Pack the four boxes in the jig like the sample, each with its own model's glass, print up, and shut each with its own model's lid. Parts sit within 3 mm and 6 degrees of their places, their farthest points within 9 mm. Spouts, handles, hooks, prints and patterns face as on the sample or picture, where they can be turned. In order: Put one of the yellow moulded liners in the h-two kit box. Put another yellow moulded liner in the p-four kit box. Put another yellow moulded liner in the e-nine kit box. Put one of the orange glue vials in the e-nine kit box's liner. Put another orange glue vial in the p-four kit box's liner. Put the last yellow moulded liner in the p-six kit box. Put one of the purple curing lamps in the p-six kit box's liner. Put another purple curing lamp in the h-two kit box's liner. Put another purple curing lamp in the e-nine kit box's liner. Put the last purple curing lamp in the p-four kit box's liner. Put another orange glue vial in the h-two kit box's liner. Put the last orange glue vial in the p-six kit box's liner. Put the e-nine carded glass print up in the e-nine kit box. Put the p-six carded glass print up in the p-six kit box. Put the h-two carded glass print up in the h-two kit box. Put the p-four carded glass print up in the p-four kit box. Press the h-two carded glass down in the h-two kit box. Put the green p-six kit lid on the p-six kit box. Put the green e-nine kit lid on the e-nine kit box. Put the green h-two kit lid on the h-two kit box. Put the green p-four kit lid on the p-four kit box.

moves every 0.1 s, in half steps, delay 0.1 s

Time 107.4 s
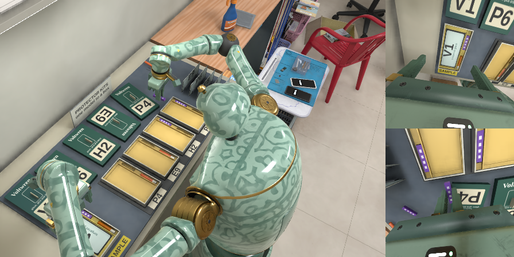C552 R492754485501600501456501410012e557705519 L440733346501600499551500586110e472702286

R485492396497504500500
R485494396
R485496396499504502500
R485498396
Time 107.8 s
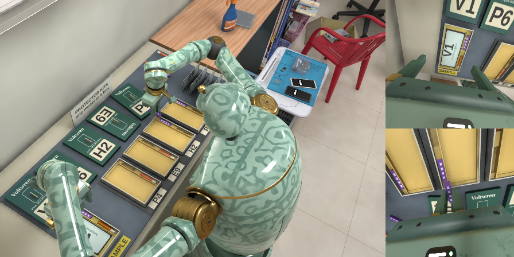C552 R489753462501600500454500411012e544704512 L440733346501600499551500586110e472702286

R487504403498502499500
R488508412498502499500
R489510426
R492510441499502502500
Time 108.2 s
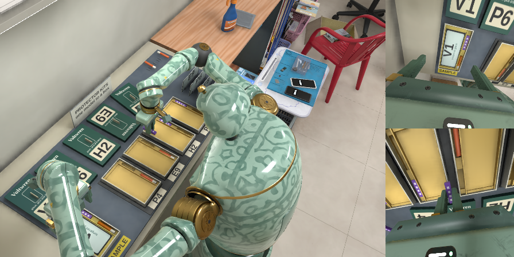C552 R486755441501600500452501412012e530705501 L440733346501600499551500586110e473702286

R494508461
R497504476
hold
hold
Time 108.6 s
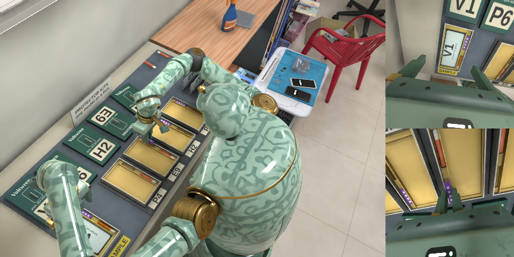C552 R485756434501600500451500413012e524707494 L440733346501600499551500586110e473702286

hold
R501498498
hold
hold
hold
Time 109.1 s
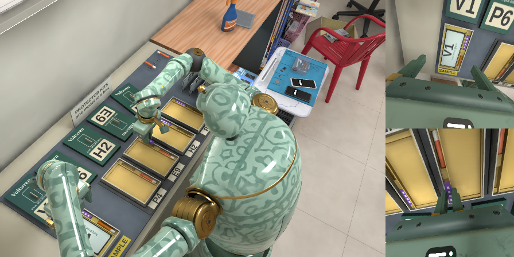C552 R485756433501600500451500413012e524707494 L440733346501600499551500586110e473702286

R502510504
R500518506
R502520504
R502516501
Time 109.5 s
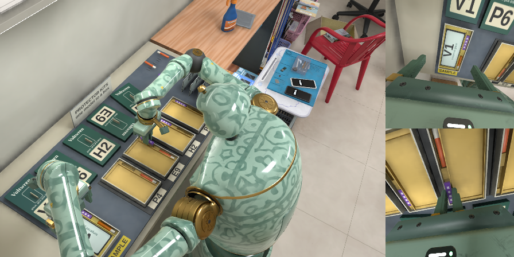C552 R485759434501600500451500413012e524708495 L440733346501600499551500586110e473702286

R501508498502502501500
R500502497
hold
hold
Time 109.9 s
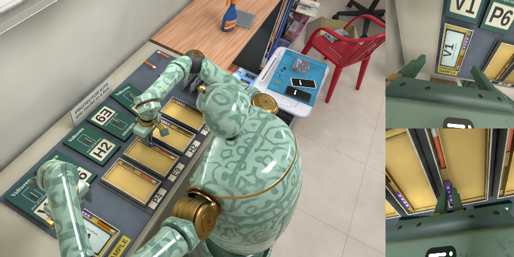C552 R485760434500600500450501413012e524709495 L440733346501600499551500586110e473702286

hold
hold
hold
hold
hold
R500498500
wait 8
R500500500500500500510
hold
hold
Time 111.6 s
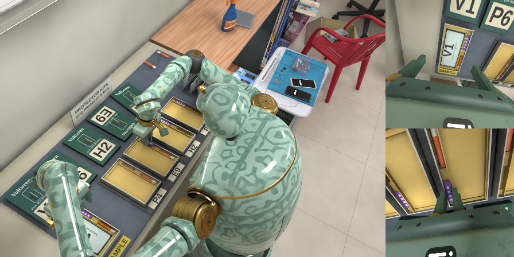C552 R484760434500600500450500413022e524709495 L440733346501600499551500586110e473702286

hold
R502486501
R502466504
R503462524500496500500
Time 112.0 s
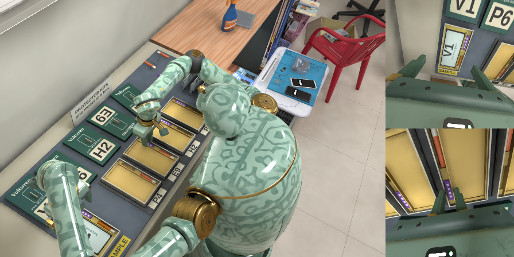C552 R484759434500600500450500413022e524709495 L440733346501600499551500586110e473702286

R509478555500490500500
R513492581500486500512
R514498598500482500500
R515500604500482500500
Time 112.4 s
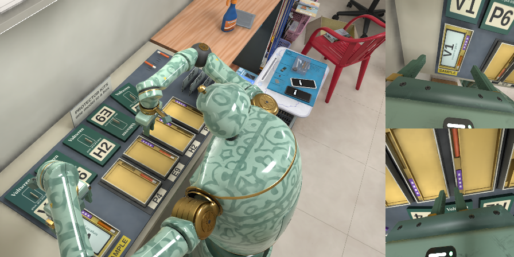C552 R486754445500600500456500410023e531705501 L440733346501600499551500586110e473702286

R516500605500482500500
R516500605503482500500
R515500607503482500500
R515498607500482500500
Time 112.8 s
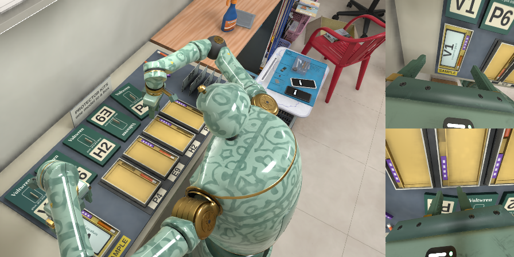C552 R489754468500600500469500405034e546704513 L440733346501600499551500586110e473702286

R515500607500482500500
R515500607503482500500
R515498604503482500500
R515500604503480500500
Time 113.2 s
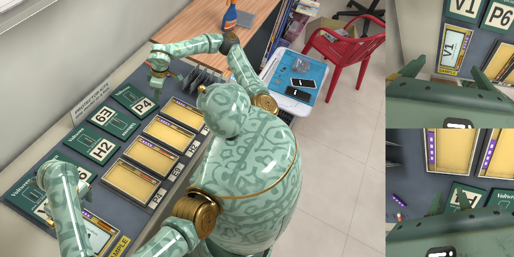C552 R492755492500600499483499402034e559703519 L440733346501600499551500586110e473702286

R515502607503478500500
R515504604500480500500
R514508598500486500500
R512512586503488500500
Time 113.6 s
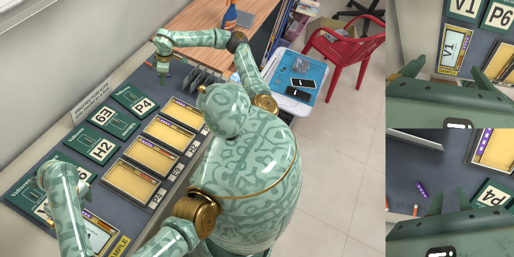C552 R495755515500600499498499400034e567703521 L440733346501600499551500586110e473702286

R510512569503490500500
R506510549502492501500
R504506532502494501500
R504502517
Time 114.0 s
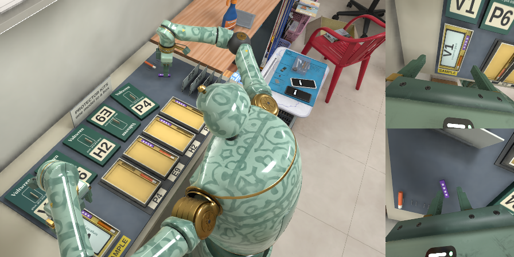C552 R497758530500600499505499400034e569705522 L440733346501600499551500586110e473702286

hold
R500500500
hold
hold
hold
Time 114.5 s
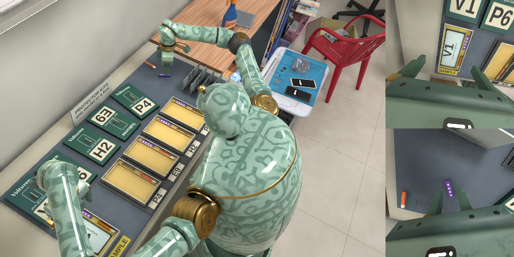C552 R498758533500600500507500400034e569705522 L440733346501600499551500586110e473702286

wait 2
R502514501500498500489
R502528501
R503532500
R503530500
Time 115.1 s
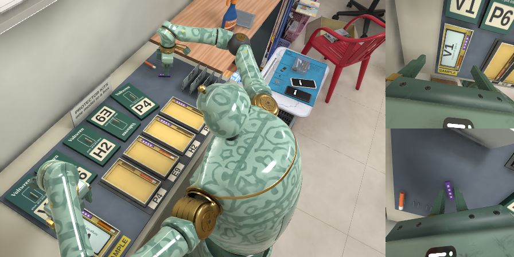C552 R498762533500600500508500400023e569707523 L440733346501600499551500586110e473702286

R502518501
hold
hold
R501498498500500500485
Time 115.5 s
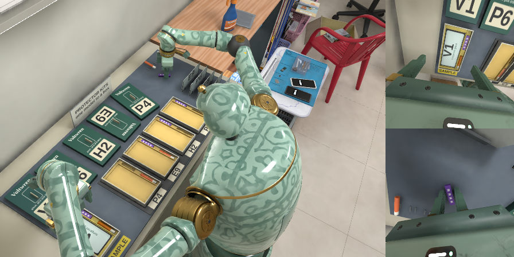C552 R498766533500600500508500400023e569709523 L440733346501600499551500586110e473702286

hold
hold
hold
R501496498500500500496
R500474497
